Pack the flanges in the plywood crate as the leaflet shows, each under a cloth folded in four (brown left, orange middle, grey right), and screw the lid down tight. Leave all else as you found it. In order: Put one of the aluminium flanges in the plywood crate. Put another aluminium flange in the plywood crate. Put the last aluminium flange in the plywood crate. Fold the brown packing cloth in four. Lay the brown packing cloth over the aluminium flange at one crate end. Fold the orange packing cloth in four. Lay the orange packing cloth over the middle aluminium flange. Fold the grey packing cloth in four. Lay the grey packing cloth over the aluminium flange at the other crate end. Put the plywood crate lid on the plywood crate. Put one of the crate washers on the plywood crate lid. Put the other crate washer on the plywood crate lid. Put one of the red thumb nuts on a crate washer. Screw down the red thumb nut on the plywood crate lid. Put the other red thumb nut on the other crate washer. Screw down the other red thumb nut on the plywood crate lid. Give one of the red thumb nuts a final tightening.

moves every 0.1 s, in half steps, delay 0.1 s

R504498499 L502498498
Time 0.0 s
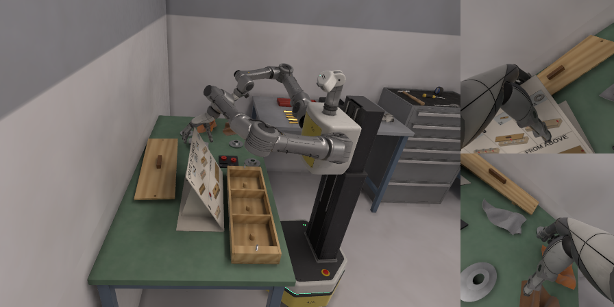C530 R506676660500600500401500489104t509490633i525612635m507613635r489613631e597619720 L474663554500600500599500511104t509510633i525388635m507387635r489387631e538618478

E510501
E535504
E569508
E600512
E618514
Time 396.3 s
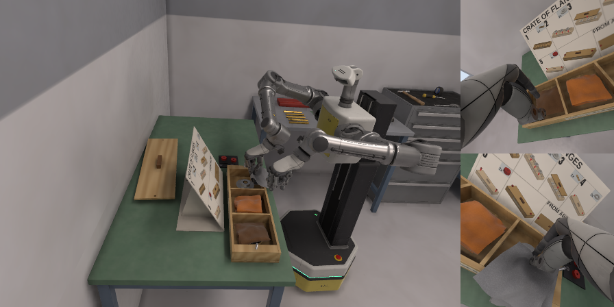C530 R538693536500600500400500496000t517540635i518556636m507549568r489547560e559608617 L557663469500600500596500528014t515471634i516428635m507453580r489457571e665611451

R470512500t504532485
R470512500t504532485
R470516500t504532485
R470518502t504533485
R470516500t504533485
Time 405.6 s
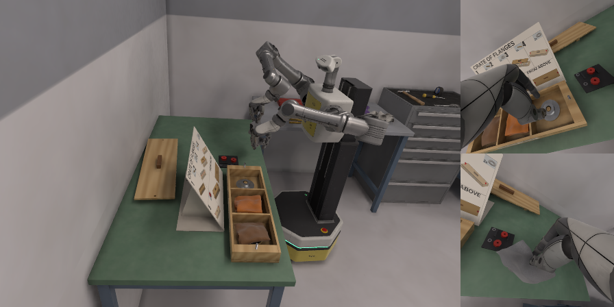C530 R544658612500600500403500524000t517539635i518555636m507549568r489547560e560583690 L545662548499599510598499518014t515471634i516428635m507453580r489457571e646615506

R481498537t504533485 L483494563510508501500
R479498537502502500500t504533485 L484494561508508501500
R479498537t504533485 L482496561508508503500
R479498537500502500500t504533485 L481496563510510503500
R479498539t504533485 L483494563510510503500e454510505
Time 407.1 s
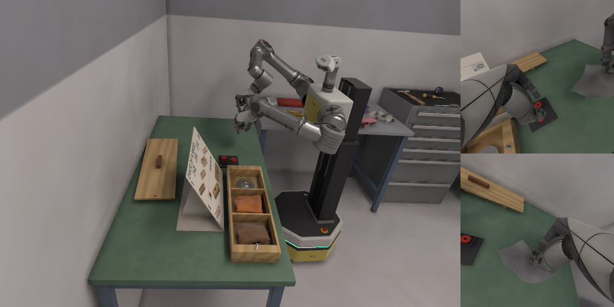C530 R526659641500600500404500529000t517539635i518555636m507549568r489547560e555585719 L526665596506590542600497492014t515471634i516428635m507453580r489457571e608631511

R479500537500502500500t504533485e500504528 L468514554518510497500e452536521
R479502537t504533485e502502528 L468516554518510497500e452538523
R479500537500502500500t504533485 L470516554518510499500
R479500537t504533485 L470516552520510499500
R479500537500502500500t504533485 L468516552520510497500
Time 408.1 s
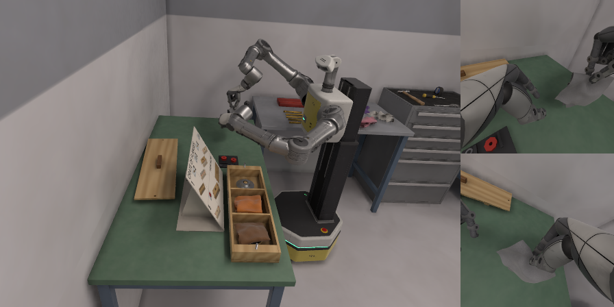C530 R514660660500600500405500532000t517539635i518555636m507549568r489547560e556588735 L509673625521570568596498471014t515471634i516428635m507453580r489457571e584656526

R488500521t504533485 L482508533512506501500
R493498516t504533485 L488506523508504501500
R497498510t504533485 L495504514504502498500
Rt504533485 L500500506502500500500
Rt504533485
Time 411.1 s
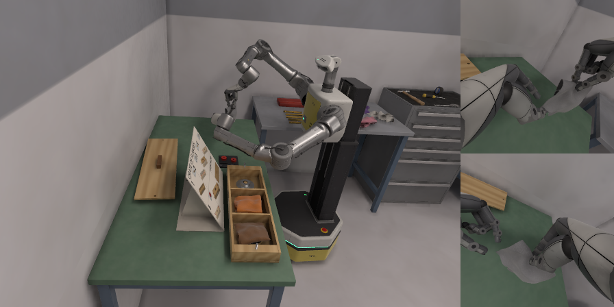C530 R511661664500600500405500532000t517539635i518555636m507549568r489547560e557589738 L504675641543550575587500451011t515469634i517430635m507453580r489457572e573672544

Rt504533485 L512510523
Rt504533485 L514512523
Rt504533485 L515512521
Rt504533485 L513510517
Rt504533485 L509508515
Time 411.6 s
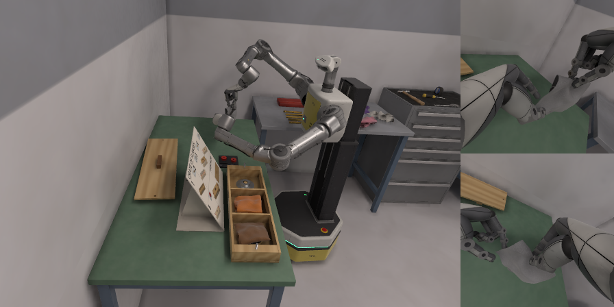C530 R511661664500600500405500532000t517539635i518555636m507549568r489547560e557589738 L507678646543550575587500450011t515469634i517430635m507453580r489457572e573675545

Rt504533485 L507504511
Rt504533485 L506502506
Rt504533485
Rt504533485
Rt504533485
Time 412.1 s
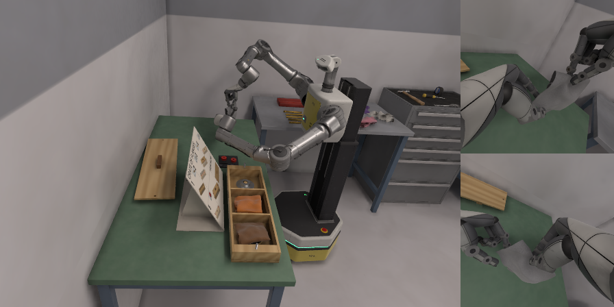C530 R511661664500600500405500532000t517539635i518555636m507549568r489547560e557589738 L508679648543550575587500450011t515469634i517430635m507453580r489457572e573676545

Rt504533485
Rt504533485
Rt504533485
Rt504533485 Lt501497500i500503500
Rt504533485 Lt501496500i500504500
Rt504533485 Li500504500
Rt504533485 Lt500497500i500504500
Rt504533485 Lt500497500i500504500
Rt504533485 Li500504500
Rt504533485 Lt500497500i500505500
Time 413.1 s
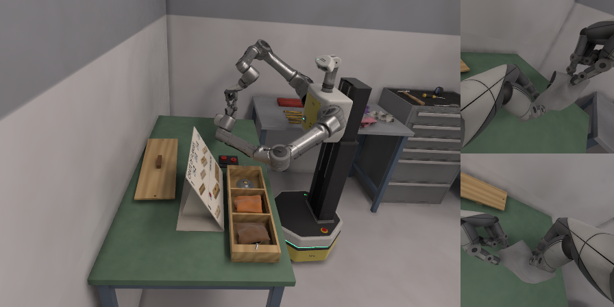C530 R511661664500600500405500532000t517539635i518555636m507549568r489547560e557589738 L508679648543550575587500450003t516463634i517436635m507453580r489457572e573676545

Rt504533485 Lt500497500i500505500
Rt504533485 Li501505500
Rt504533485 Lt501497501i501505500
Rt504533485 Li501505500
Rt504533485 Lt501496501i501505499
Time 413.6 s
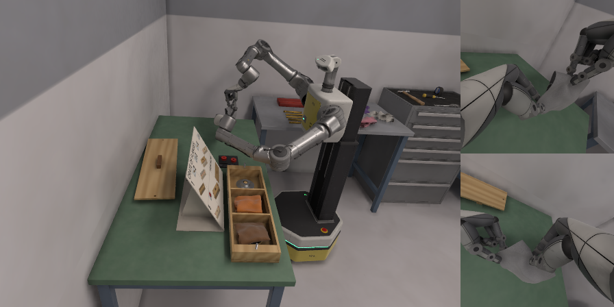C530 R511661664500600500405500532000t517539635i518555636m507549568r489547560e557589738 L508679648543550575587500450000t517460635i518443636m507453580r489457572e573676545

Rt504533485 Lt501494499i501506498
Rt504533485 Lt501492499
Rt504533485 Lt501494499i500504499
Rt504533485 Lt502484494i502516494m500500498r500500498
Rt504533485 Lt503474489i504527488m500500496r500500497
Rt504533485 Lt504467485i506532484r500500497
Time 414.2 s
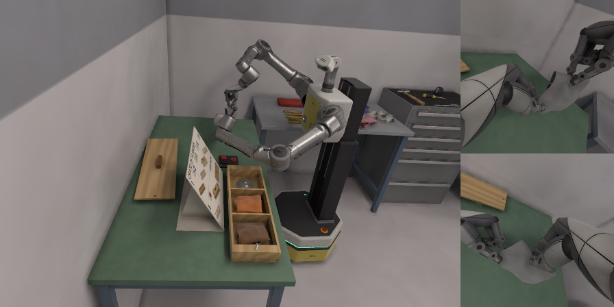C530 R511661664500600500405500532000t517539635i518555636m507549568r489547560e557589738 L508679648543550575587500450000t517459635i518443636m507453578r489457570e573676545

Rt504533485 Lt504467485m500500497r500500497
Rt504533485 Lt504468485m500500497r500500497
Rt504533485 Lt504468485m500500497r500500497
Rt504533485 Lt504468486m500500497r500500497
Rt504533485 Lt504468486m500500497r500499497
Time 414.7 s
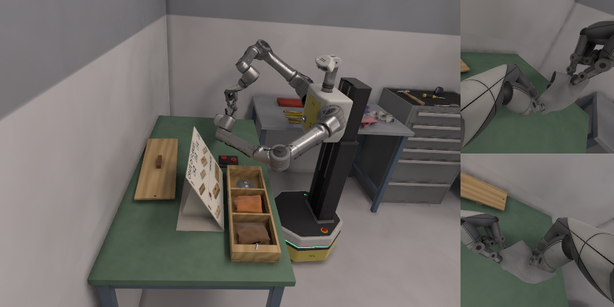C530 R511661664500600500405500532000t517539635i518555636m507549568r489547560e557589738 L508679648543550575587500450000t517459635i518443636m507453573r489457565e573676545

Rt504533485 Lt504468486m500500497r500499497
Rt504533485 Lt504468486m500500497r500499497
Rt504533485 Lt504468486m500500497r500499498
Rt504533485 Lt504468486m500499498r500499498
Rt504533485 Lt504468486m500499498r500499499
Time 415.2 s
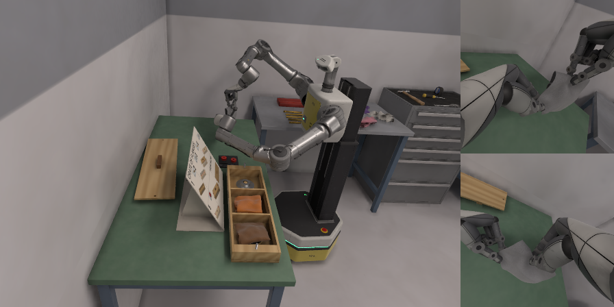C530 R511661664500600500405500532000t517539635i518555636m507549568r489547560e557589738 L508679648543550575587500450000t517459635i518443636m507453569r489455561e573676545

Rt504533485 Lt504468486m500499499r500498499
Rt504533485 Lt504468486
Rt504533485 Lt504468486
Rt504533485 Lt504468486
Rt504533485 Lt504468486
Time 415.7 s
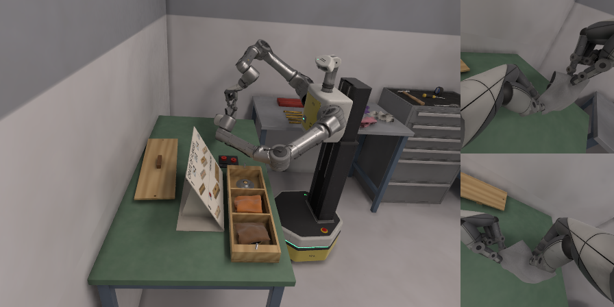C530 R511661664500600500405500532000t517539635i518555636m507549568r489547560e557589738 L508679648543550575587500450000t517459635i518443636m507452568r489453560e573676545

Rt504533485 Lt504468486
Rt504533485 Lt504468486
Rt504533485 Lt504468486
Rt504533485 Lt504468486
R498500504500502500500t504533485 L502496504t504468486
R493502510500504500500t504533485 L499496510498498500500t504468486
R491504515500506500500t504533485 L499496516498496500500t504468486
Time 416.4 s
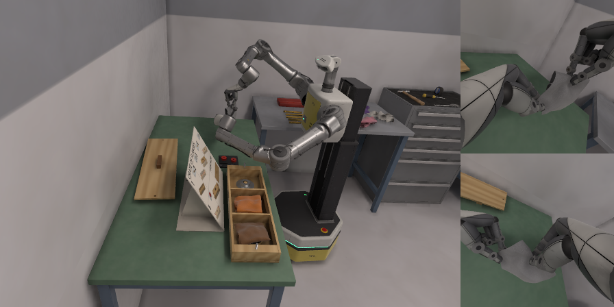C530 R510661665500600500406500533000t517539635i518555636m507549568r489547560e557589738 L507679649543550575587500450000t517459635i518443636m507452568r489453560e573675546

R486504521500510500500t504533485 L498494522498494502500t504468486
R482506525500512500500t504533485 L498494526498492502500t504468486
R478508528500514500500t504533485 L496494530496492502500t504468486
R478510530500514500500t504533485 L496494532496492502500t504468486
R478510530500514502500t504533485 L494494532498492502500t504468486
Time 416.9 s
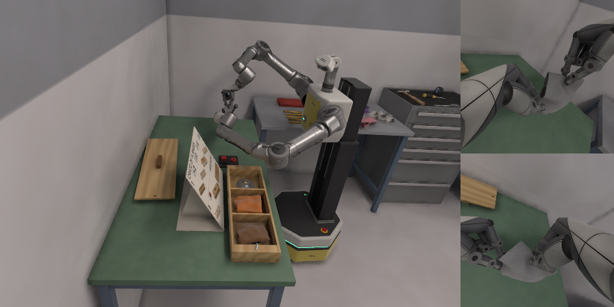C530 R505663671500600500410500543000t517539635i518555636m507549568r489547560e556591741 L506678655538552576590500456000t517459635i518443636m507452568r489453560e570672548

R478510530502514502500t504533485 L492498529498492502500t504468486
R478512528502514500500t504533485 L490496527496492502500t504468486
R478514528500514500500t504533485 L488498525496492502500t504468486
R480514527500514500500t504533485 L488502527496492502500t504468486
R480516527500512502500t504533485 L488504525496492502500t504468486
